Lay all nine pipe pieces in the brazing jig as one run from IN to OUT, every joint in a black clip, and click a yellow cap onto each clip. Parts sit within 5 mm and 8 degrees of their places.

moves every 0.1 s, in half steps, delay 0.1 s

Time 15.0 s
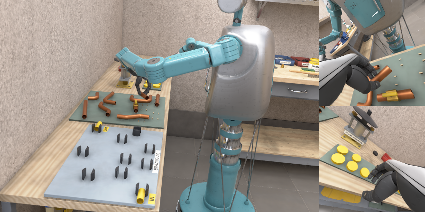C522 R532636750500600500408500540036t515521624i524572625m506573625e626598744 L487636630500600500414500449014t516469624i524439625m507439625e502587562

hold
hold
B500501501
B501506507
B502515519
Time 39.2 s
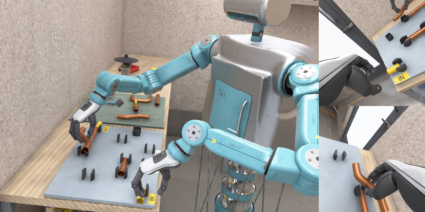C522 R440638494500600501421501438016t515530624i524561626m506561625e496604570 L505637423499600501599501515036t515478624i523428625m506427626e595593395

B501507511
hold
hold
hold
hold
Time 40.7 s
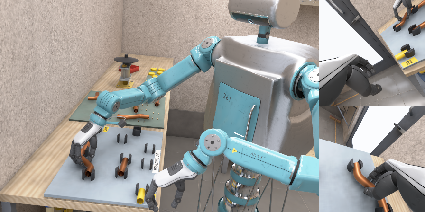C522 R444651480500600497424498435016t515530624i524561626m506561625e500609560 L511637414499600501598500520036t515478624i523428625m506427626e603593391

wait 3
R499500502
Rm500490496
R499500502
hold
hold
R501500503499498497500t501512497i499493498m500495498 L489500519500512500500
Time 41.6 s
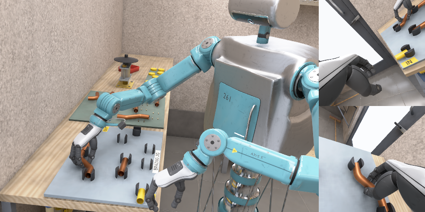C522 R444652481500600497424498435016t515530624i524561626m506561625e500609560 L511637414499600501598500520036t515478624i523428625m506427626e603593391

R500502504498498495500t499500500i500499500m499500500 L475500541500526500500
Rt500499500i500501500m500501500 L458500566500544500500
R499500502t500499500i500502500m500502500 L447500585500556500500
R500500500500498500500t500499500i500502500m500502500 L442500594500562500500
R500496500t500498500i500503500m500503500 L440500594500564500500
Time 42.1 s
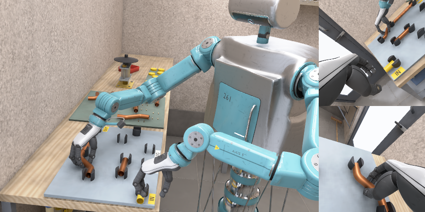C522 R444652481502600496425499434021t515528625i524563626m506564626e499609561 L500637432500600501598500480036t515478624i523428625m506427626e590593396

R500474500t500492500i500509500m500508500 L440500594499564502500
R501448498t500498500i500503500m500502500 L443500592499562502500
R506426494500496500500t500495500i500506500m500505500 L455498576500550500500
R516418484502492501500t500495500i500506500m500507500 L468498553500536500500
R540446458503480502500 L482500527499520502500
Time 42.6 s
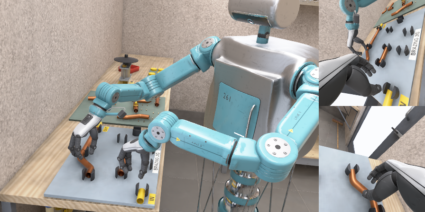C522 R444640481502600496427499432032t515522625i524570626m506570626e497606561 L488637451501600500579500438036t515478624i523428625m506427626e573592407

R559482437505468503500
R559504437503468502500m500501500 L500502500
R546510450503474502500
R526508474502486501500
hold
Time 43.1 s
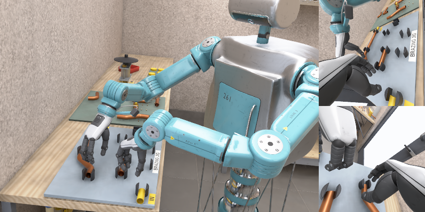C522 R457637467500600500445500417042t515518625i524575626m506576626e497605553 L486637454500600500575500434036t515478624i523428625m506427626e569592410

hold
hold
B500498498
B499494491
B498488480
B496482470
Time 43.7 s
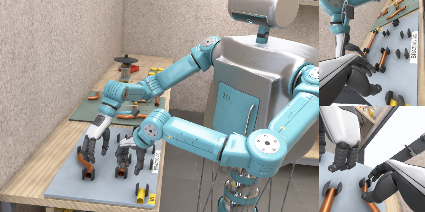C522 R455637474500600500442500418042t515518625i524575626m506575626e497605559 L484637459500600500573500432036t515478624i523428625m506427626e565592413

B495476460
B494471452
B493466444
B492462437
B491459431
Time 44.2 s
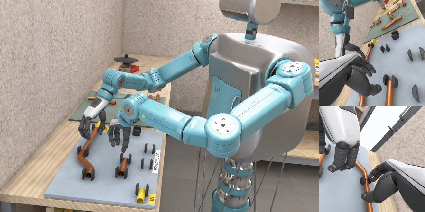C522 R445637519500600500428500431042t515518625i524575626m506575626e502605595 L470638500500600500559500419036t515478624i523428625m506427626e541592439

B490456427
B489454424
B489453422
B489453421
B489454422
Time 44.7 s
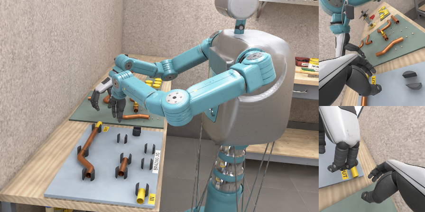C522 R446637591500600499411500455042t515518625i524575626m506575626e523605646 L464637564500600500532500405036t515478624i523428625m506427626e515592485

B490455425
B490458428
B491461433
B492464440
B494468447
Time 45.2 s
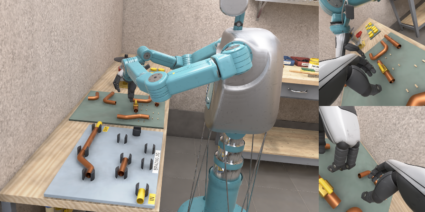C522 R466637652500600499402500480042t515518625i524575626m506575626e554605685 L476637622500600500506500400036t515478624i523428625m506427626e504592532

B495473455
B496478464
B497484473
B498490483
hold
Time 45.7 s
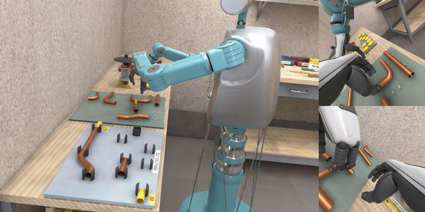C522 R481637679500600499400500493042t515518625i524575626m506575626e573605700 L487637648499600500493500400036t515478624i523428625m506427626e503592555

hold
hold
hold
hold
hold
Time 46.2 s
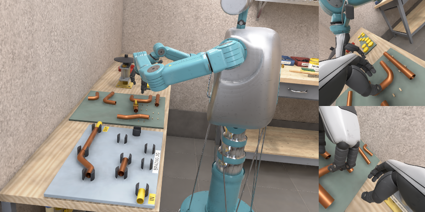C522 R480637679500600500400500493042t515518625i524575626m506575626e573605700 L487637648500600500493500400036t515478624i523428625m506427626e503592555

hold
L496522500
L492542501500498500500
L492556501
L494560500500498500500t500496500i500502500m500503500
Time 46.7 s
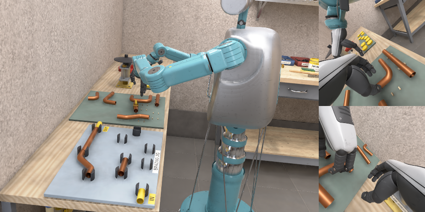C522 R480637679500600500400500493042t515518625i524575626m506575626e573605700 L486645648500600500494500400036t515478624i523428625m506427626e505595556

L496552502t500494500i500505500m500505500
L498538501m500505500
L500520500t500495500i500505500m500505500
Lt500496500i500505500m500505500
Lt500496500i500505500m500505500
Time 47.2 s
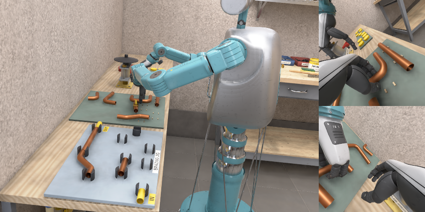C522 R480637679500600500400500493042t515518625i524575626m506575626e573605700 L486653648500600500495500400022t515471624i524435625m506434626e507598557

Lt500496500i500505500m500506500
Lt500501500i501500500m500503500
Lt500492498i500504499m500503498
Lt501483494i499507497m500506496
Lt502476491i498510496m500509495
hold
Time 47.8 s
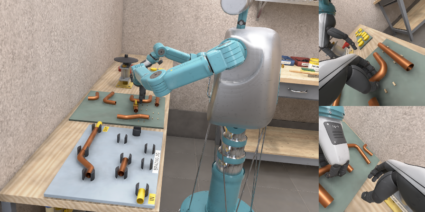C522 R480637679500600500400500493042t515518625i524575626m506575626e573605700 L485653648500600500495500400017t515469624i524437625m507437625e507598557

L500486500t502479493i498511497m499511496
L500462500
L499434498
L496414491
R501500487 L492420466499506498500
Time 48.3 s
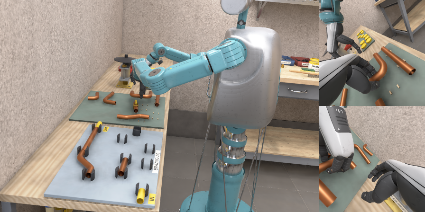C522 R480637679500600500400500493042t515518625i524575626m506575626e573605700 L485641647500600500495500400016t515468624i524437626m506437625e504594555

R499500461 L484446431499512498500e482474436
R497500427 L476476397500516500500e489486411
R497500395 L472496377500520500500e499494400
R500500376 L471506371501522497500e508498401
R499500370 L471510369499522498500e513496408
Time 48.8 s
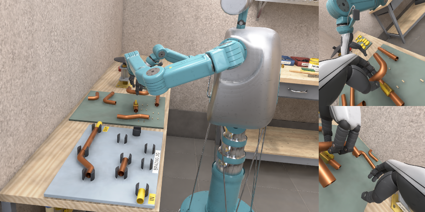C522 R480637658500600500400500493042t515518625i524575626m506575626e568607691 L480635621500600500480500402016t515468624i524437626m506437625e502590534

R499500368 L471510369500520500500e517494412
R497500369 L471510369500520500500e520492420
R499500385 L475508385499518498500e519490438
R500498413500498500500 L480506411499514498500e513490458
R500500448 L488504446500510500500
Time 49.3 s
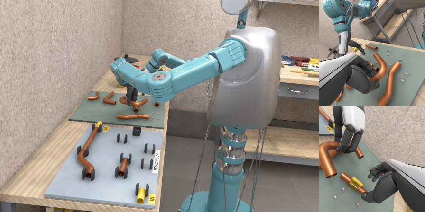C522 R480637629500600500400500493042t515518625i524575626m506575626e561609676 L474637592500600501465501406016t515468624i524437626m506437625e507589517

R500500478 L494502476
hold
hold
hold
hold
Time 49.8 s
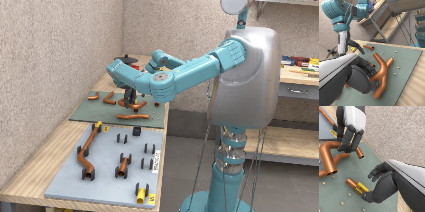C522 R480637625500600500400500492042t515518625i524575626m506575626e559608671 L473637587500600500462500407016t515468624i524437626m506437625e508588514

hold
R499502498
hold
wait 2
R498522501
R494544502
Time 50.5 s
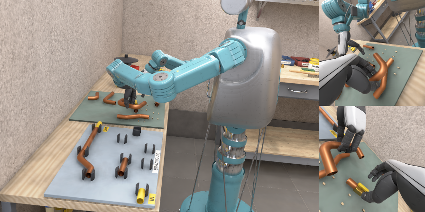C522 R480638625500600500400500492042t515518625i524575626m506575626e560609671 L473637587500600500462500407016t515468624i524437626m506437625e508588514

R494558502
R496558500t500504500i500495500m500497500 L500500500
R497552499500498500500t500506500i500493500m500494500
R500538500t500506500i500492500
R500522500t500505500i500492500m500494500
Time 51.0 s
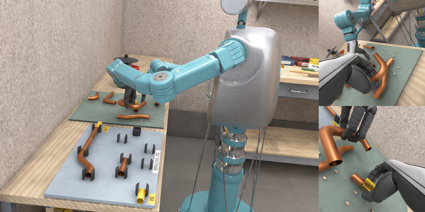C522 R479651625501600500400500492036t515521625i524571626m506573626e562612670 L473637587500600500462500407016t515468624i524437626m506437625e508588514

Rt500505500i500492500m500494500
R500500500t500505500i500492499m500494500
Rt500500499i500498499m500494500
Rt500502500i499497499m500499500
Rt501511497i498492498m500497498
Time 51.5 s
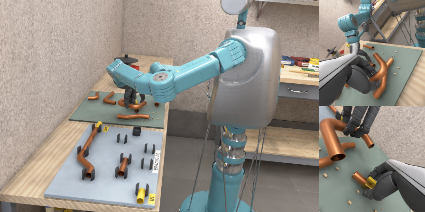C522 R479653625500600500400500491024t515524625i525563626m506564626e563613669 L473637587500600500462500407016t515468624i524437626m506437625e508588514

Rt502520495i498489497m500494497
Rt502526492i498486496m500490496
Rm500490496
hold
hold
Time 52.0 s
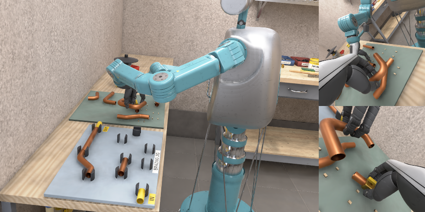C522 R479653625500600500400500491021t514526624i524562626m507564625e563613669 L473637587500600500462500407016t515468624i524437626m506437625e508588514

R499498498
hold
hold
Rt504524493m499490496
Lt503480493i498512496
hold
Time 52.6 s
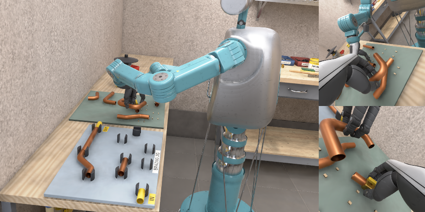C522 R479653625500600500400500491021t514526624i524562626m507564625e563613669 L473637587500600500462500407016t515468624i524437626m506437625e508588514

R500484500
R500458500
R504430500500502500500
R512412502502506499500
R536422504502516499500e495490515 L491498504
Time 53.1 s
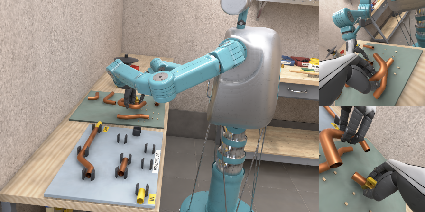C522 R480643625500600500400500493021t514526625i524562626m507564625e560610670 L473637587500600500462500407016t516469624i523437626m506438625e508588514

R571454505500530500500 L474500511
R603486508500542500500t505524492 L462500518
R619506508500548500500 L456498519498500501500
R612512509502546499500 L465498515
R589512506501536497500 L483500507
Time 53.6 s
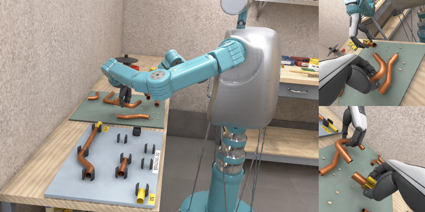C522 R502636627499600500403499524021t516527625i525562626m507563625e570619672 L464637590500600500462500407016t516469624i523437626m506438625e504588523

R558508504501524497500 L496500502500500500500
hold
R506502500 L500498500
hold
hold
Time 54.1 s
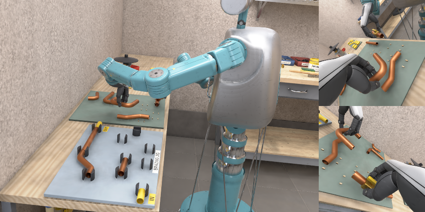C522 R512637628500600500407500538021t516527624i525563626m507563625e574622671 L463637591500600500462500407016t516469624i523437626m506438625e504587524

R500500500
hold
hold
R500502500
Lt501480493
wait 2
B500502501
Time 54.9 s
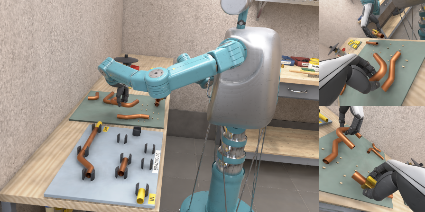C522 R512637628500600501407500538021t516527624i525563626m507563625e574622671 L463637591500600500462500407016t515469624i523437625m506438625e504587523

B499509505
R500498500t502523493i497486495 B497519509
B495529514
B494538519
B492545523
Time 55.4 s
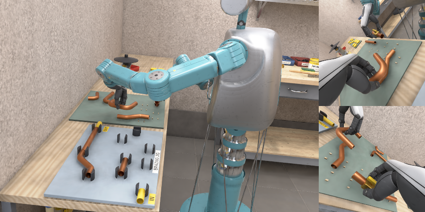C522 R509637618500600500406500535021t515527625i524562626m507563625e570622663 L462637580500600499465499406016t515469624i523437625m506438625e504587513

B491552526
B490557529
B489562531
B488565533
B488566533
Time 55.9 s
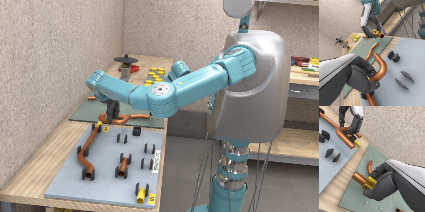C522 R501637573500600501403500524021t515527625i524562626m507563625e555622620 L458637530500600500476500403016t515469624i523437625m506438625e509587464

B489565533
B489564533
B489561531
B490557529
B491551526
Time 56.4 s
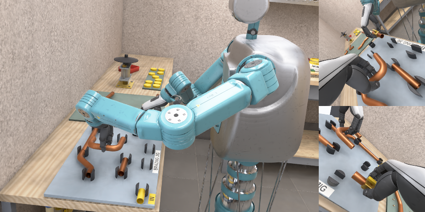C522 R499637525500600501401500512021t515527625i524562626m507563625e546622579 L461638476500600500488500401016t515469624i523437625m506438625e520587418

B492544522
B494536518
R500498502498500500500 B496527514
B497518510
R500500504 B499509505
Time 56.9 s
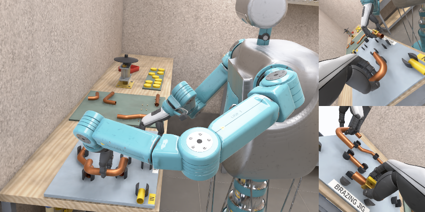C522 R500637497500600501400500505021t515527625i524562626m507563625e544622559 L466637447500600500495500400016t515469624i523437625m506438625e527587397

hold
hold
hold
hold
R497516512498506500500 L493516512504504500500
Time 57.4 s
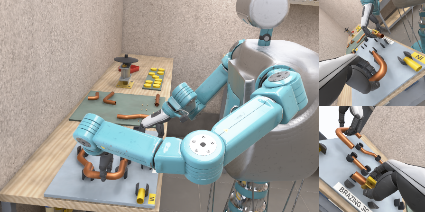C522 R500637495500600500400500504021t515527625i524562626m507563625e544622557 L467637444500600500496500400016t515469624i523437625m506438625e528587394

R493534524494512500500 L485532525508508500500
R493548524494510500500 L487546523508508500500
R495550512496506500500 L493548512506504500500
R498546504 L498548504
R500538500 L498540502
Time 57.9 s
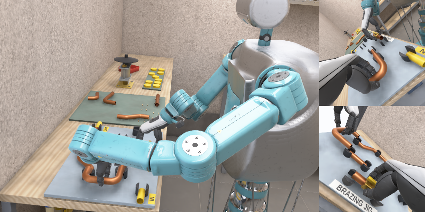C522 R499648499500600496401501511021t515527625i524562626m507563625e550626562 L464647448501600505491505401016t515469624i523437625m506438625e525592402

R500522500 L500524500
hold
hold
hold
hold
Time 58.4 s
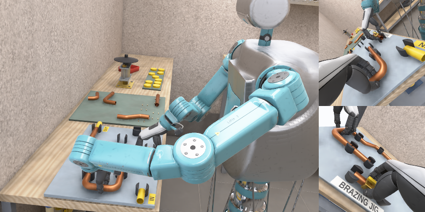C522 R499652499500600496401500511021t515527625i524562626m507563625e551626562 L464652448501600505491505400016t515469624i523437625m506438625e525594403

hold
hold
R500498502
hold
R500498502
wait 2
R500502500502500502500t501512497i499493498m499495498 L500502502t501490497i499506498m500505498
R500504502t499500500i500499500m500499500 L500502506500500502500t500499500i500501500m500501500
Rt500499500i500501500m500501500 Lt500501500i500499500m500499500
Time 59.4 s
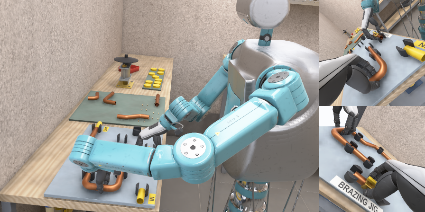C522 R499652499499600497401500511022t515526625i524563626m506564625e551626562 L464652448501600505492505400017t515469624i523437626m506437626e525594403

Rt500499500i500502500m500502500 Lt500501500i500498500m500498500
Rt500499500i500502500m500503500 Lt500501500i500498500m500498500
R500496500t500498500i500503500m500503500 L500496500t500502500i500497500m500497500
R500476500t500493499i500510499m500508500 L500476500t500508500i500492500m500492500
R500452500t500500499i500504499m500502500e478488493 L500450500i500493500
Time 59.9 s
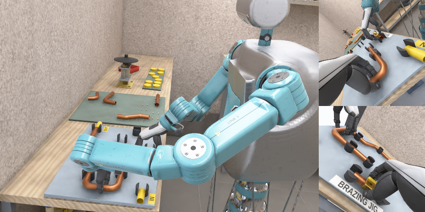C522 R499650499499600497401500511031t515522625i524568626m506569626e551626562 L464650449500600505491505400026t515474624i523432626m506432626e525593402

R498428504500498500500t500498500i500505499m500504500e468480492 L502426506500494500500t500505500
R491418517t500501500 L507418520498486498500
R476436545502496500500 L514438545498466498500
R460464576502494500500 L522470569498446498500e520494467
R447488599502492500500 L531494584498434496500
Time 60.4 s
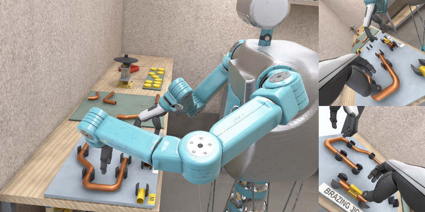C522 R494634508499600498400499508037t515521624i524573625m506573626e544621567 L467635457499600503515503401036t515479624i523428626m506427626e528589394

R444500607502492500500 L533502592500430496500
R442506611502492500500 L533506596500428498500e501526518
R440508613502492500500 L533506600500426498500e492538540
R440508615500492500500 L534506600500422498500
R440508615500492500500 L531506598498422500500
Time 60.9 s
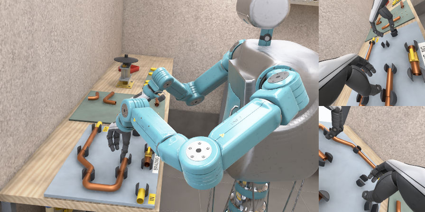C522 R478635537500600499400500500037t515521624i524573625m506573626e547616589 L476636482501600501572500430036t515479624i523428626m506427626e527595401

R440508615502492500500 L529504597498422500500
R442506611502492500500 L529506597498422500500
R451504591502494500500 L529506597498422500500
R466502566500496502500e502476528 L531506594498426502500
R482502535 L526504577498440502500
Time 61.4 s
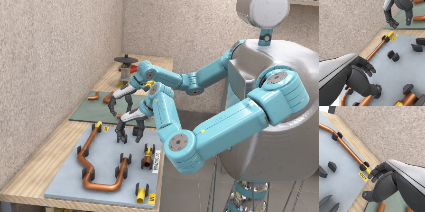C522 R464637562500600500400500494037t515521624i524573625m506573626e549608600 L483637508501600500600499492036t515479624i523427626m506427626e523605435

L519502557498456502500e503492592
R500500500 L510502530500474500500e499488550
R500500498 L503500510500490500500
hold
hold
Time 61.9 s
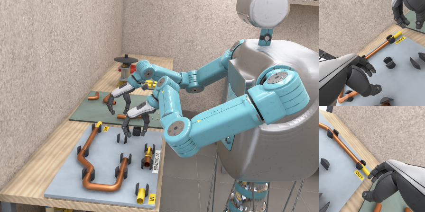C522 R464637564500600500400500494037t515521624i524573625m506573626e549607601 L486637516500600500599500514036t515479624i523427626m506427626e523604448

hold
B500498499
B500492498
B500484497
R500500504500498500500 B500476495
B499467493
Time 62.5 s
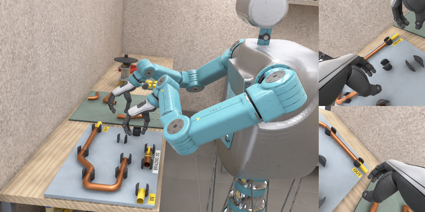C522 R465637572500600500400500494037t515521624i524573625m506573626e550607608 L486637523500600500599500512036t515479624i523427626m506427626e523604455

B499459491
B499453489
B499447488
B498442487
B498437486
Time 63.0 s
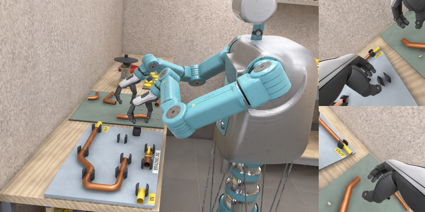C522 R470637604500600500400500498037t515521624i524573625m506573626e557607637 L489637555500600500600500508036t515479624i523427626m506427626e523604485

B498434485
B498432485
B498432484
B498432484
B498433485
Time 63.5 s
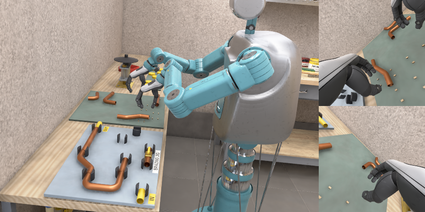C522 R480637650500600500400500504037t515521624i524573625m506573626e568607677 L496637599500600500600500502036t515479624i523427626m506427626e525604528

B498435486
B498438486
B498442487
B499448488
B499455490
